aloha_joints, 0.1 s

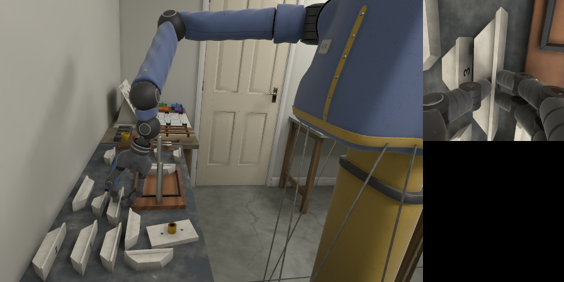R joints 87 27 -121 103 -53 -28 -17, 762 -104 51, 33 0 -95, -95 1 -33, 3, tips 0 -13 177, 15 12 179, -15 12 179. Torso joints 899. Camera 671 725 551, -22 -92 -33, -97 20 9
[1.524, 0.474, -2.116, 1.803, -0.929, -0.489, -0.293, 0.02, 0.000, -0.013, 0.177, 0.015, 0.012, 0.179, -0.015, 0.012, 0.179, 0.899]

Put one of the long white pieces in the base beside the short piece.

[1.524, 0.473, -2.116, 1.802, -0.928, -0.489, -0.293, 0.00, 0.000, -0.006, 0.173, 0.015, 0.007, 0.176, -0.015, 0.006, 0.176, 0.899]
